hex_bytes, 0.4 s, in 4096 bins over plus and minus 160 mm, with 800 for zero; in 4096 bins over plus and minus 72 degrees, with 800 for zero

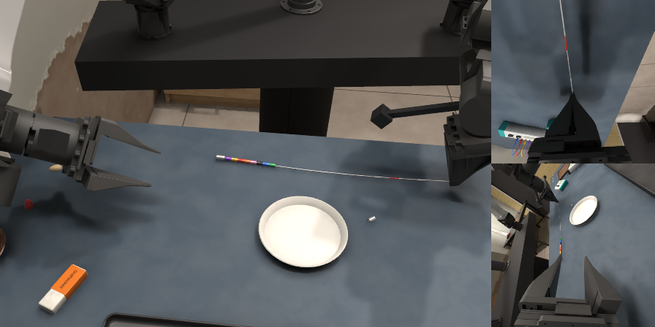R -127 439 445, 86 48 15, -28 70 -66, 42. L 310 507 488, 31 94 -13, 17 8 98, 0. Camera 525, 0 70 72, 100 -1 0

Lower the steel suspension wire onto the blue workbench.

80080080080080080071E79A8018257FD7FF7FDFFF
